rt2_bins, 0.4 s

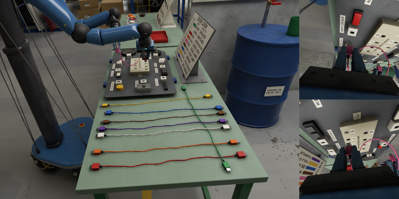R 632 -213 140, 6 52 -85, -99 13 1, 18. L 476 -23 141, -7 -54 -84, 99 -13 1, 18. Base. Camera 464 -1370 634, 13 82 -56, 98 -18 -4

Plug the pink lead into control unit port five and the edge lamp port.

0 130 130 97 132 126 126 255 132 122 98 125 130 128 255 128 128 128
